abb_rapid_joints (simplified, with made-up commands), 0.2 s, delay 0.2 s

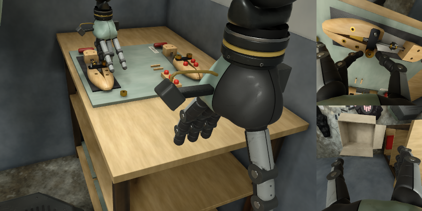R joints 6 120 -20 106 -67 25 14, 376 -570 221, 0 0 -100, 0 100 0, 126, tips 0 -75 145, 23 74 147, 0 74 147, -23 74 147. L joints 101 31 -114 125 -71 -3 103, 407 142 72, -1 2 -100, -19 98 2, 29, tips 0 24 145, 23 -101 131, 0 -22 146, -23 -102 129. Torso joints 747. Base. Camera 181 -767 467, 38 76 -53, 91 -41 6
T_ROB_R: MoveAbsJ [5.6,119.5,-20.4,106.3,-67.4,24.6,14.5], v10, fine, tool0;
T_ROB_R: g_MoveTo 126.1;
T_ROB_R: Set_thumb [0.0,-75.3,145.1];
T_ROB_R: Set_index [23.0,73.6,146.7];
T_ROB_R: Set_middle [0.0,73.7,146.7];
T_ROB_R: Set_ring [-23.0,73.7,146.7];
T_ROB_L: MoveAbsJ [100.7,30.8,-114.4,124.8,-71.1,-3.2,102.6], v10, fine, tool0;
T_ROB_L: g_MoveTo 28.8;
T_ROB_L: Set_thumb [0.0,24.4,144.7];
T_ROB_L: Set_index [23.0,-100.6,131.0];
T_ROB_L: Set_middle [0.0,-22.1,146.2];
T_ROB_L: Set_ring [-23.0,-102.4,129.4];
Set_torso [747.0];
Set_base [0.0,0.0,0.0];

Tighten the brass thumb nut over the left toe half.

T_ROB_R: MoveAbsJ [5.7,119.6,-20.4,106.3,-67.5,24.7,14.5], v10, fine, tool0;
T_ROB_L: MoveAbsJ [97.8,32.2,-111.0,124.0,-73.7,-3.4,152.0], v80, fine, tool0;
T_ROB_L: g_MoveTo 28.7;
T_ROB_L: Set_thumb [0.0,24.7,144.4];
T_ROB_L: Set_index [23.0,-102.6,129.2];
T_ROB_L: Set_middle [0.0,-21.6,146.2];
T_ROB_L: Set_ring [-23.0,-102.5,129.7];
Set_torso [745.9];
